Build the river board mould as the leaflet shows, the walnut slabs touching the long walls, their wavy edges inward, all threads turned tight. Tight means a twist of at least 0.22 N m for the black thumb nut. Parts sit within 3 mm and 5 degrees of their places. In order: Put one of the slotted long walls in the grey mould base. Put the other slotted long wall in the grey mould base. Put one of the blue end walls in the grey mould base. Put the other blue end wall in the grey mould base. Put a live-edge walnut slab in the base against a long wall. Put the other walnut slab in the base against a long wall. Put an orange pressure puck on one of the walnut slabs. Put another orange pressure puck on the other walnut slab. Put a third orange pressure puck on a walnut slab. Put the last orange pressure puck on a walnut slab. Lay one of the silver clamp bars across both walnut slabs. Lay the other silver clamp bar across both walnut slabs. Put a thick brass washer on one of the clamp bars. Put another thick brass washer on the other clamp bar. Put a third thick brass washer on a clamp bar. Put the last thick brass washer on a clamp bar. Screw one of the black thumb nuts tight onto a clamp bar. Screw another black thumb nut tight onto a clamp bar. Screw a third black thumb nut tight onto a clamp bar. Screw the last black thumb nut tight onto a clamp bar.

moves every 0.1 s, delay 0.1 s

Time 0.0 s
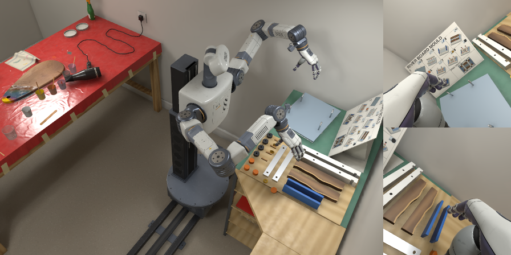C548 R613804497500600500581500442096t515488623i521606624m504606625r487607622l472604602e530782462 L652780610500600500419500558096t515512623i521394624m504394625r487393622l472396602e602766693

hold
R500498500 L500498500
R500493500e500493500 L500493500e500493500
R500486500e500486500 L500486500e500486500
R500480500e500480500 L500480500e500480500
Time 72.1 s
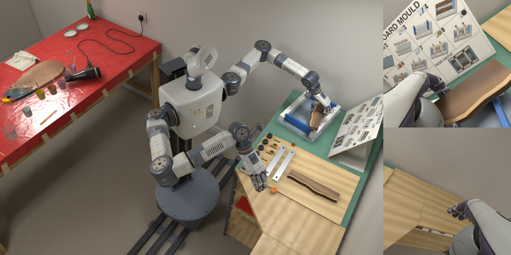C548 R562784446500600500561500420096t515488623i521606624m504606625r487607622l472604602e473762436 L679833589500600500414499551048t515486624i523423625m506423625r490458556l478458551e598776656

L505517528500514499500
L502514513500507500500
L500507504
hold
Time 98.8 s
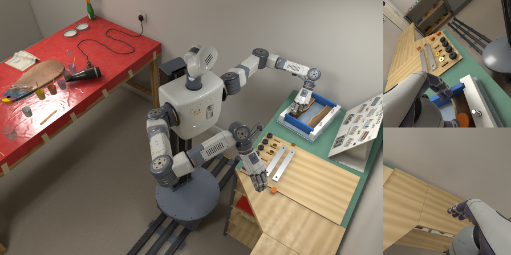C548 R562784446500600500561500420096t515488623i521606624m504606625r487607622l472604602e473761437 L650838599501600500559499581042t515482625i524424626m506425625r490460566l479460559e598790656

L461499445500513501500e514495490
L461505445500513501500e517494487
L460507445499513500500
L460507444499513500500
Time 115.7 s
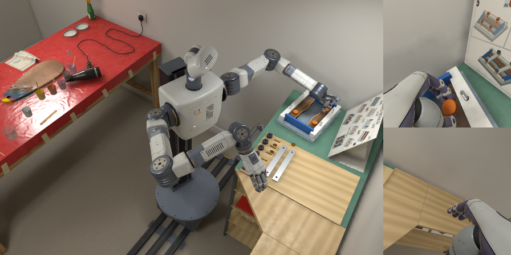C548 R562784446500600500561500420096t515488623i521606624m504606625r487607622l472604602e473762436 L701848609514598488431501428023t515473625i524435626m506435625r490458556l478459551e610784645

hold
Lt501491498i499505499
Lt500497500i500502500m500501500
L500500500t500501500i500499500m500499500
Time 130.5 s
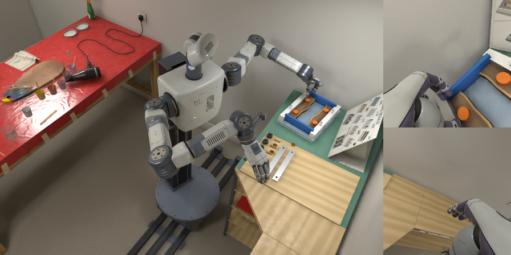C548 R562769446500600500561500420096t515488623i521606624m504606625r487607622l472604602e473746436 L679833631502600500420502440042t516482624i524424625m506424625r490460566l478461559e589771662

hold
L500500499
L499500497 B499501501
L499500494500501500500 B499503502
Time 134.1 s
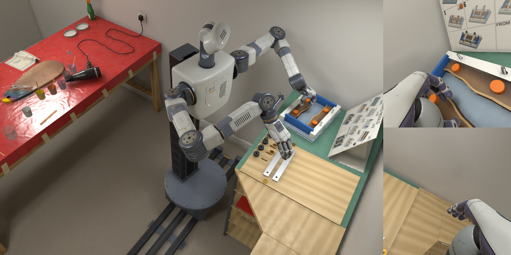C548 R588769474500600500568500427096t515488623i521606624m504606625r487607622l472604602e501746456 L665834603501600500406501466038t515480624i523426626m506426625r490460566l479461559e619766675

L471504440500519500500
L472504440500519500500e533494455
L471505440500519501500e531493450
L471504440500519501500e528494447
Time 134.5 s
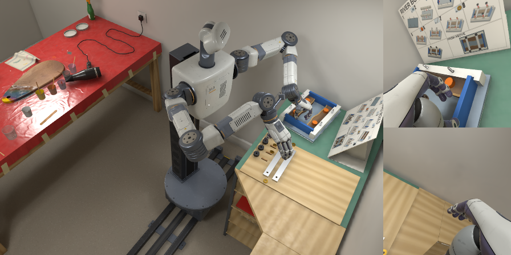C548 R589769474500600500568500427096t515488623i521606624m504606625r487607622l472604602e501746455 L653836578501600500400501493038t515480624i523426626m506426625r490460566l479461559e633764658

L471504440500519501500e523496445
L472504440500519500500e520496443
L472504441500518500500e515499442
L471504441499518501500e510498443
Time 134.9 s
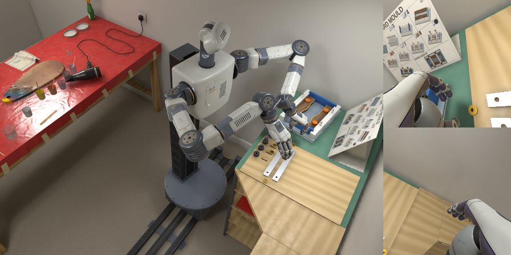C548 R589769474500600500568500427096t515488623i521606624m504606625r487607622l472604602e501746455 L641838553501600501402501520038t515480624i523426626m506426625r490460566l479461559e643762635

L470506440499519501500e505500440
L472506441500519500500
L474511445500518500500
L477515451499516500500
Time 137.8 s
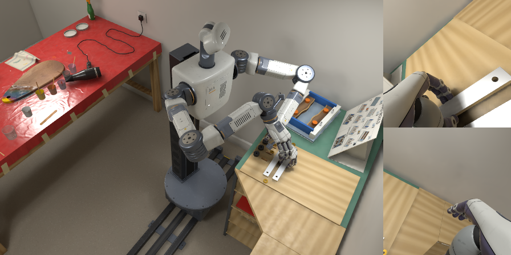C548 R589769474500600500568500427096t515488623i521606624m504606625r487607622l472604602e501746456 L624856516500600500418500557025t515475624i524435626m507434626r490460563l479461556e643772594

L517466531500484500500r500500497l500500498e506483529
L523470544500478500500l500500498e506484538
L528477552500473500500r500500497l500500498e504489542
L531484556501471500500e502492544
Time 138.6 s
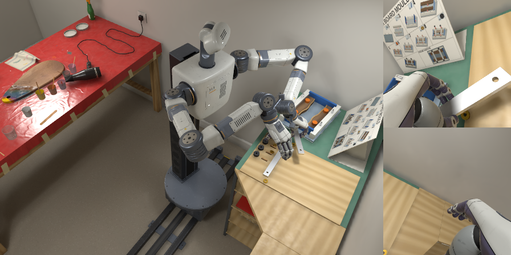C548 R589769474500600500568500427096t515488623i521606624m504606625r487607622l472604602e501746455 L644838553500600500400500494025t515475625i524435626m507435626r490459557l479459552e645763624

L531487557501470500500e489498545
L531487557500470500500e485497543
L530489556501471500500r500499499
L529494553501472500500
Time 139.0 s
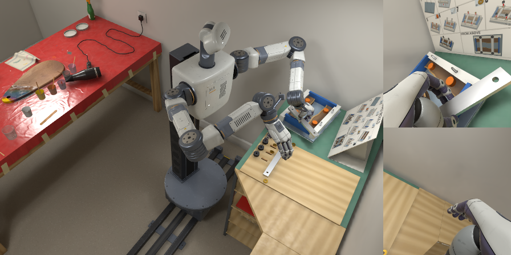C548 R589769474500600500568500427096t515488623i521606624m504606625r487607622l472604602e500746456 L657833577499600499411499453025t515475625i524435626m507435626r490458556l478458551e640762643

L526499548501475500500
L518508534501483500500
L511513519501490500500
L504510507500496499500
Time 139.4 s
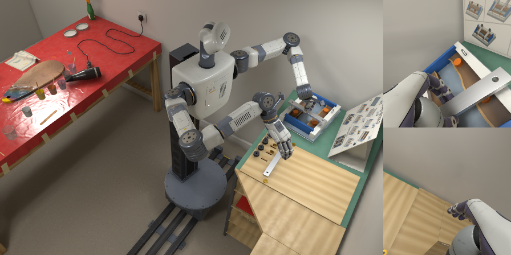C548 R589769474500600500568500427096t515488623i521606624m504606625r487607622l472604602e500746456 L666835594499600500430499429025t515475625i524435626m507435626r490457556l478458551e635763654

L501504501
hold
hold
L499502500500499501500
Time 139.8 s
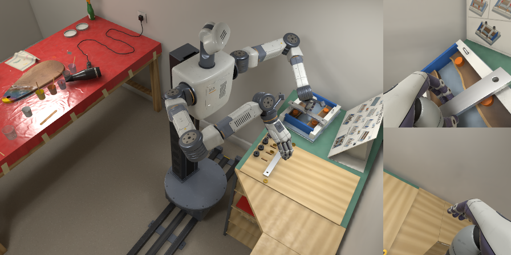C548 R588769474500600500568500427096t515488623i521606624m504606625r487607622l472604602e500746456 L667837595500600500431500427025t515475625i524435626m507435626r490457556l478458551e635764655

L498506500
L499511500500499501500
L499515500
L500515500
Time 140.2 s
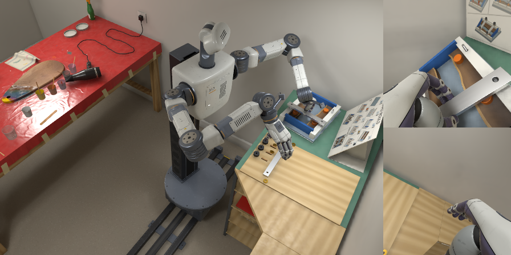C548 R589769474500600500568500427096t515488623i521606624m504606625r487607622l472604602e500746456 L666840595498600500432499426025t515475625i524435626m507435626r490457556l478458551e635765654

L500512500
L500506500
hold
hold
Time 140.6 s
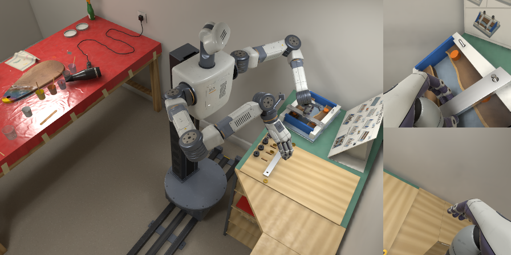C548 R589769474500600500568500427096t515488623i521606624m504606625r487607622l472604602e500746456 L666844595498600500432499426025t515475625i524435626m507435626r490457556l478458551e636766652

Lt502485496i499508498m499507497
Lt501495499i499503499m500502499
Lt500501500i500499500m500499500
Lt500503500i500497500m500497500
L500498500t500505500i500495500m500495500
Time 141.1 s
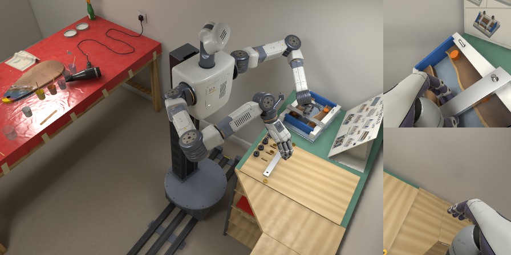C548 R589769474500600500568500427096t515488623i521606624m504606625r487607622l472604602e500746456 L666844595498600500432499426027t515476625i524434626m507434626r490457556l478458551e636766652

L499496500t500506500i500491500m500492500r500500503l500502504
L498489498500501500500t500503500i500494500m500494500r500501504l500501503
L496483495500503500500t500500499r500502507l501502506
L487480483500510500500t500499500r500501504l500500503e503494496
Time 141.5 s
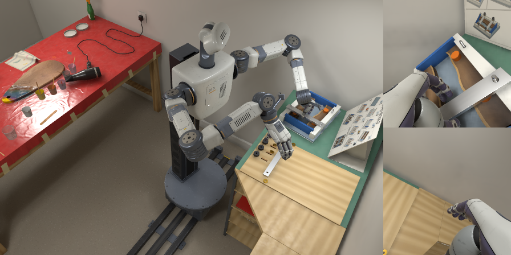C548 R589769474500600500568500427096t515488623i521606624m504606625r487607622l472604602e500746456 L666842595499600500432499427041t515482625i524426626m507426626r490458558l478460553e636765653

L477481470500517500500t500499500r500500504l500500503e506494490
L469489458500524500500r500500502l500500502e509496479
L464499452500527500500m500501500r500500502e513498471
L463506450500528500500r500500502e515500464
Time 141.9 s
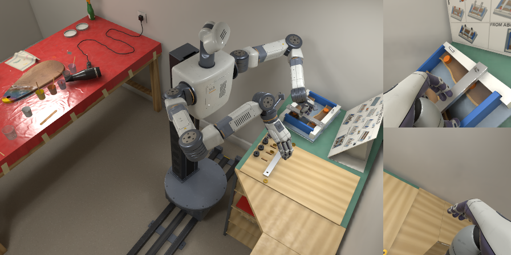C548 R588769474500600500568500427096t515488623i521606624m504606625r487607622l472604602e500746456 L657835584499600500417499444040t515480624i524426626m507425626r490459564l478460558e638763649

L463508451500529500500l501500501e513500461
L462509450499530500500r500501501e512501458
L462509450499529500500e511501456
L462510451499529500500l500501501e507503453
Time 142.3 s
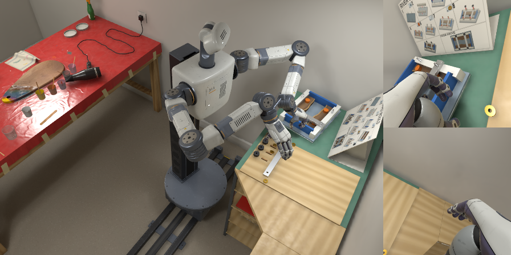C548 R589769474500600500568500427096t515488623i521606624m504606625r487607622l472604602e500746456 L642838563499600500402499482039t515480624i524426626m507426626r490459566l479460559e644763632

L463509451500529500500
L463509451500529500500
L463509451499528500500e499504454
L465510454499526500500e497504457
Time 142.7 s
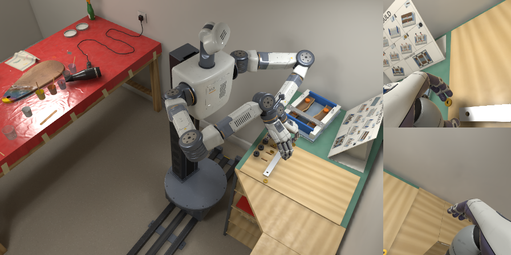C548 R589769474500600500568500427096t515488623i521606624m504606625r487607622l472604602e500746456 L627842542500600501403500523039t515480624i524426626m507426626r490460566l479461560e646765612

L469511459499524500500e495506463
L477513470500518501500e496506474
L487511481500511501500
L494507492499505500500
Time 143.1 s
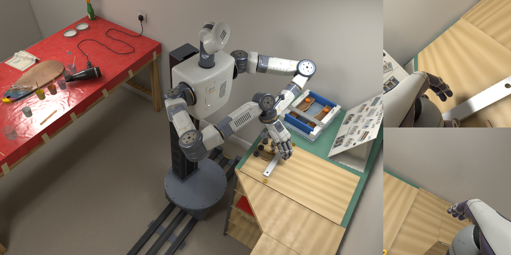C548 R588769474500600500568500427096t515488623i521606624m504606625r487607622l472604602e500746456 L614846525500600501416500554039t515480624i524426626m507426626r490460566l479461560e644767597

L498502498
hold
hold
L501510500
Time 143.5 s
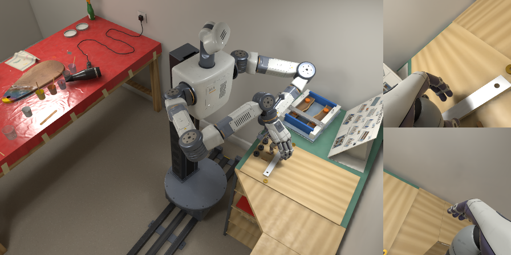C548 R589769474500600500568500427096t515488623i521606624m504606625r487607622l472604602e500746456 L612848523500600500418500558039t515480624i524426626m507426626r490460566l479461560e644768595

L502520500
L502525500
L501522500
L500514500e498507496
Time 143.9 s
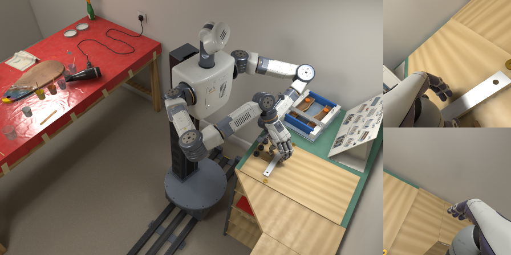C548 R588769474500600500568500427096t515488623i521606624m504606625r487607622l472604602e500746456 L613855523500600500418500558039t515480624i524426626m507426626r490460566l479461560e643772594

hold
hold
hold
Lt500495500i500506500m500506500
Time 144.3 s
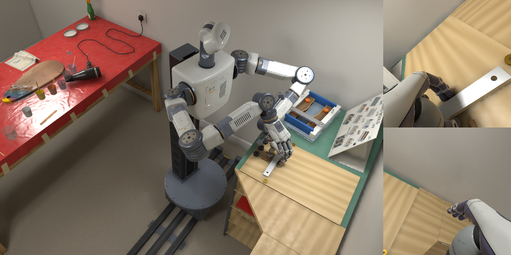C548 R588769474500600500568500427096t515488623i521606624m504606625r487607622l472604602e500746456 L613858523500600500418500558039t515480624i524426626m507427626r490460566l479461560e643774593

hold
Lt500495500i500507500m500506500
Lt500496500i500507500m500506500
Lt500495500i500507500m500501500
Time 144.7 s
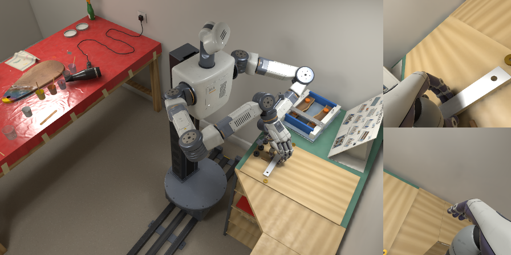C548 R588769474500600500568500427096t515488623i521606624m504606625r487607622l472604602e500746456 L613858523500600500418500558028t515476625i524432626m507432626r490460566l479461560e643774593

Lt500496499i499503499m499502499
Lt501489497i499505498m499505498r500499498l500499498
Lt501482495i498509497m499509497r500500497l501500497
L500499501t502481495i498510497m500509496r500500497l501500497
L501490502500499500500t502481495i498511497m500510496r500500497l501499497
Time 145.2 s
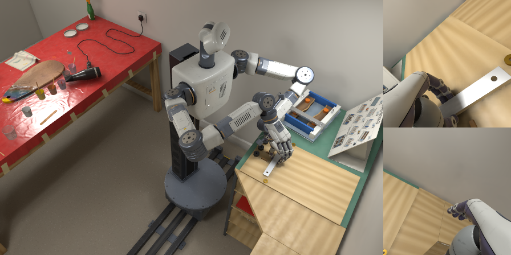C548 R588769474500600500568500427096t515488623i521606624m504606625r487607622l472604602e500746456 L613858523500600500418500558025t515474624i524434626m506434626r490460564l479461558e643774593

L504479504500498500500r500500497l501500497
L512466513500494500500r500500497l500500498e506477519
L521459526500489500500i499510497r500500497l500500498
L531463539500484500500
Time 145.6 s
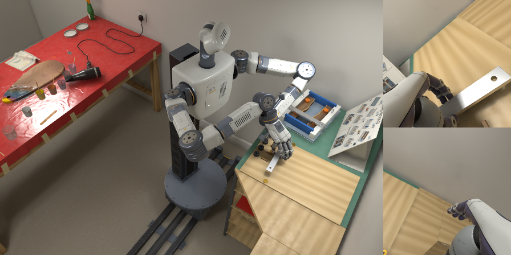C548 R589769474500600500568500427096t515488623i521606624m504606625r487607622l472604602e500746456 L616848527500600500415500553025t515474624i523435626m506435625r490460560l479461554e644769597

L538474548500480500500t501481494r500499497l500499498e504486556
Re499499500 L542485552500478500500e499491559
L544490553500477500500e495493560
Re501503500 L543492554501477500500r499499499l500499499
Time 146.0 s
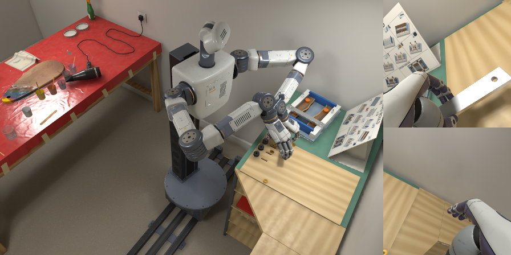C548 R589769474500600500568500427096t515488623i521606624m504606625r487607622l472604602e500745455 L632839547500600499404500527025t515474624i524435625m506434625r491459557l479460552e646763619

L542491553501477500500
L542492553501477500500
L544492554500477500500t502481495r500498499l500499499
L543493554500477500500
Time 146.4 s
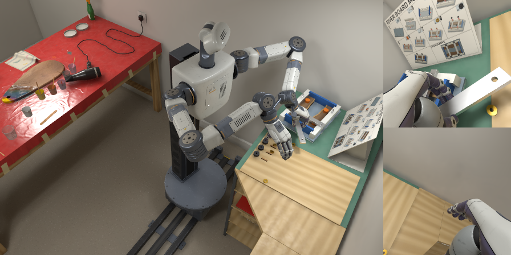C548 R589769474500600500568500427096t515488623i521606624m504606625r487607622l472604602e501746455 L649836569499600500400499494025t515474624i524435625m506434625r490458556l478459551e640762643

L543492554501477500500
L543492553501478499500
L543492553500477499500
L542493553500477499500
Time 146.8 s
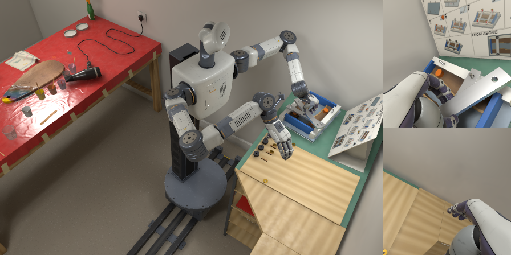C548 R589769474500600500568500427096t515488623i521606624m504606625r487607622l472604602e501746455 L667833592499600500408499462025t515474624i524435625m506434625r490457556l478458551e631764660

L542494552501478500500
L541498550501479500500
L537504546501480500500
L526511532500486499500
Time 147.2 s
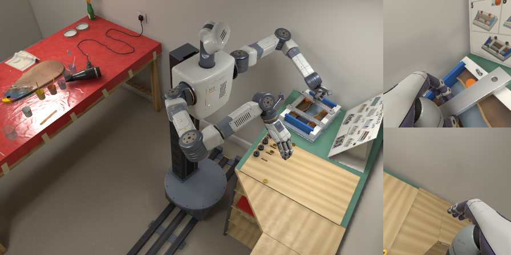C548 R589769474500600500568500427096t515488623i521606624m504606625r487607622l472604602e501746455 L684832613499600500424499435025t515474624i524435625m506434625r490457556l478458551e626765668

L514515518500492499500
L505511507
hold
hold
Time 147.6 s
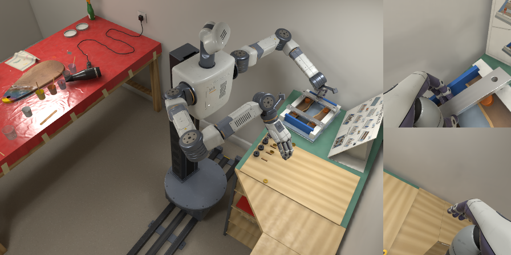C548 R589769474500600500568500427096t515488623i521606624m504606625r487607622l472604602e501746456 L690837621499600500432499427025t515474624i524435625m506434625r490457556l478458551e626765668

hold
hold
hold
L500503499500499500500
L501508499499499500500
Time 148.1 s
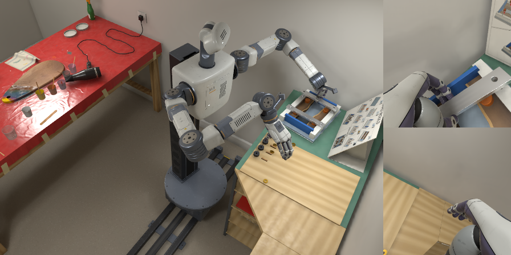C548 R589769474500600500568500427096t515488623i521606624m504606625r487607622l472604602e501746456 L690837620500600500431500427025t515474624i524435625m506434625r490457556l478458551e626765668

L501513500
L500515501
L500514500
L500511500
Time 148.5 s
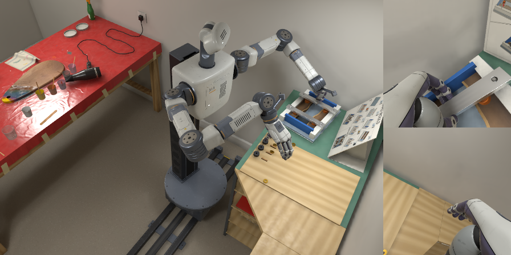C548 R589769474500600500568500427096t515488623i521606624m504606625r487607622l472604602e501746456 L690842620500600499432499427025t515474624i524435625m506434625r490457556l478458551e627765666

L500506500
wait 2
L499500500t501485496i499507498m500506498
Lt500495499i500503499m500502499
Lt500501500i500499500m500499500
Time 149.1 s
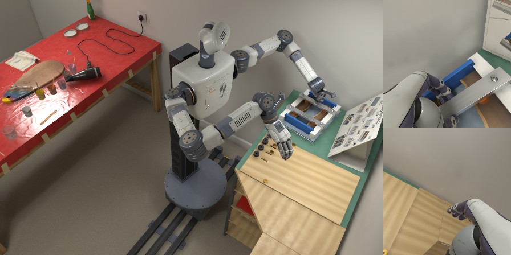C548 R589769474500600500568500427096t515488623i521606624m504606625r487607622l472604602e501746456 L690845620500600499432499427025t515475624i524434625m507434625r490457556l478458551e628765665

L500499500t500503500i500497500m500497500
Lt500505500i500495500m500495500
Lt500506500i500492500m500493500r500502504l500502503
Lt500503500i500495500m500495500l500501503
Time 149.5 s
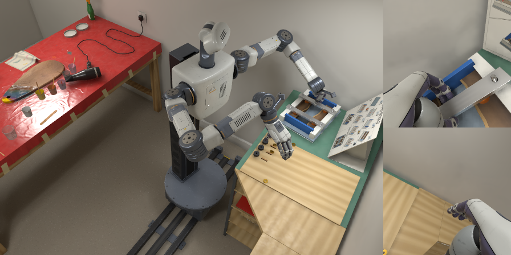C548 R588769474500600500568500427096t515488623i521606624m504606625r487607622l472604602e501746456 L690844620500600499432499427034t515479624i524430626m507430625r490457556l478458551e628765665

Lr500502507l501502506
Lr500500504l501501503
Lt500499500r500500504l501502503
Ll501501503
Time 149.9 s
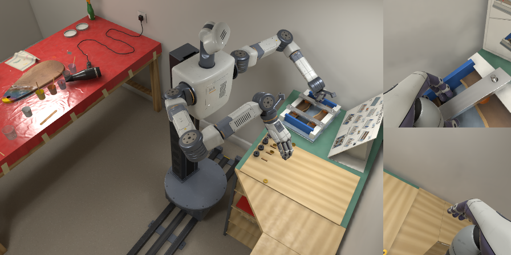C548 R588769474500600500568500427096t515488623i521606624m504606625r487607622l472604602e501746456 L690844620500600499432499427040t515481624i524426626m507426625r490459563l479460556e628765665

L500499500r500500502
L500497500r500500502
L500492500l500500501
L500487500r500501501
L500481500
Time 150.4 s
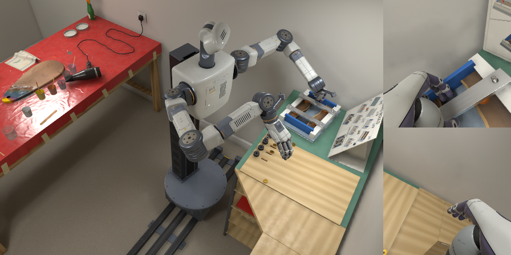C548 R589769474500600500568500427096t515488623i521606624m504606625r487607622l472604602e501746456 L690843620500600499432499427039t515480624i524426626m507426625r490459566l479461559e627765666

L500477500
L500479500
L500485500
L500492500
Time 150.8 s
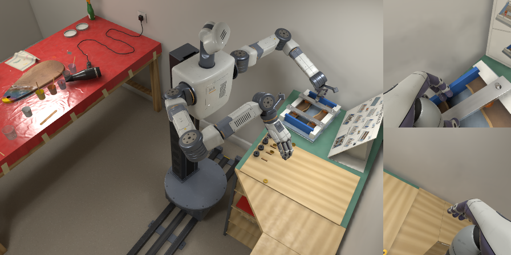C548 R588769474500600500568500427096t515488623i521606624m504606625r487607622l472604602e501746456 L690835620500600499432499427039t515480624i524426626m507426625r490460566l479461559e626765668

L500497500
hold
hold
Lt500501500i499498500m500501500
Lt500508502i498490502m499509497
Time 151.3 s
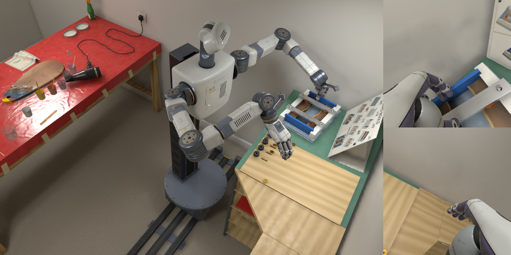C548 R588769474500600500568500427096t515488623i521606624m504606625r487607622l472604602e501746456 L690832620500600499432499427039t515480624i524426626m507426625r490460566l479461559e625765668

Lt500519501i495479501m498522480
Lt500526499i493475498m499528460
Lt501523497i494480496m501519456
Li496489497m501507473
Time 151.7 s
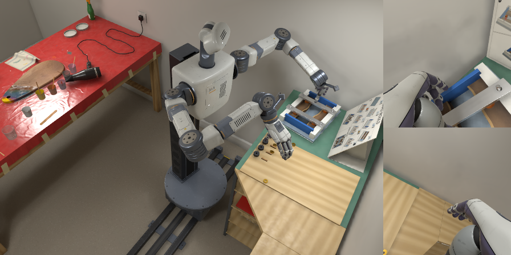C548 R589769474500600500568500427096t515488623i521606624m504606625r487607622l472604602e501746456 L690832620500600499432499427059t515502625i518402626m505454594r490460566l479461559e625765668

Lm501502492
Lm500500497
hold
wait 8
L495501492500502500500t500485502i500516502
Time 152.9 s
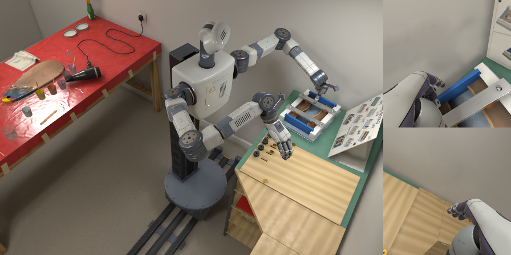C548 R588769474500600500568500427096t515488623i521606624m504606625r487607622l472604602e501746456 L690832620500600499432499427071t515512623i515394624m506457575r490460566l479461559e625765668

L488503483500505500500t500483499i500518498
L479506470500508500500t500485496i500515495
L472508459500511500500t500490490i501513483
L467510451500513500500t500489485i501511486
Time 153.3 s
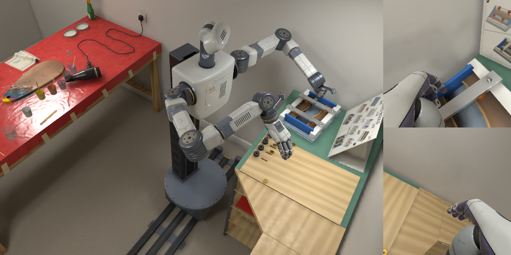C548 R589769474500600500568500427096t515488623i521606624m504606625r487607622l472604602e501746456 L686834614500600499428499431045t516495622i515413622m506457575r490460566l479461559e626765667

L464510448500514500500t501488487i501510490
L463510447501515500500t500491492i500503497e519500472
L463510447500515500500t500498497i501504499e521499466
L463511447500515500500t500499499i500501500
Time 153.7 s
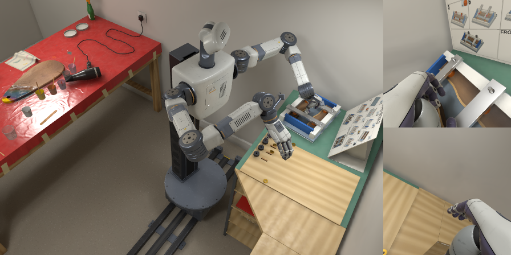C548 R588769474500600500568500427096t515488623i521606624m504606625r487607622l472604602e501746455 L671838593500600500415500447025t516481607i516426608m506457575r490460566l479461559e633765658

L464511448500515501500t500497499i500504499m500500498r500500499l500499499
L463512447500515501500t500499500i500501500m500500499r500499500l500499500
L463514447500514500500t500496500i501505499m500500498r500500498l500499499e516508448
L467517452500513500500t500501500i500501500m500500501r500500501l500500501e512509448
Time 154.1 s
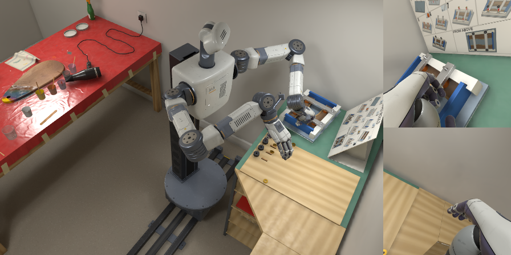C548 R589769474500600500568500427096t515488623i521606624m504606625r487607622l472604602e501746456 L656842571500600500406500466021t516479606i517429607m506457573r490460566l479461559e641767640

L471521458500512500500t501496499i501504499m500500499r500500499l500500499e508511453
L480522472500508500500t501500500i499497501m500500501r500500501l500501501e504511466
L489519486500504501500m500500501
L496512495t500501501
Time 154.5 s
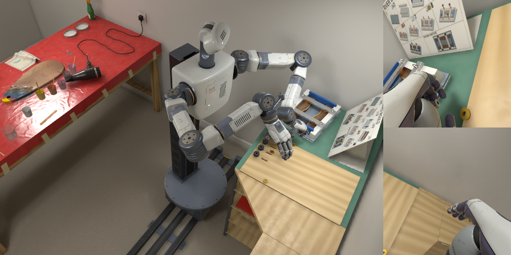C548 R588769474500600500568500427096t515488623i521606624m504606625r487607622l472604602e501746456 L644850553500600501402501482018t517477606i517432607m506457573r490460565l478461559e645771621

L498504498499501500500
hold
hold
L501506501
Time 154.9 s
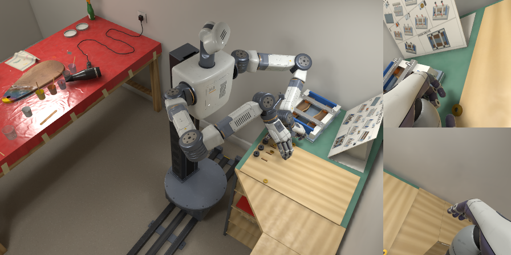C548 R589769474500600500568500427096t515488623i521606624m504606625r487607622l472604602e501746456 L643853552500600500401500483020t517478607i517428608m506457574r490460566l478461560e645773619

L501513501
L500519501
L500521501
L500518501
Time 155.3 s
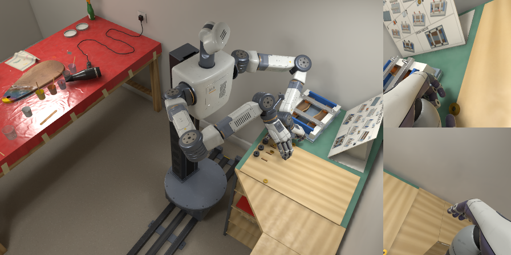C548 R588769474500600500568500427096t515488623i521606624m504606625r487607622l472604602e501746456 L643858552500600500401500483020t517478607i517428608m506457574r490460566l478461560e645775618

L500512501
L499505500
L499502500
hold
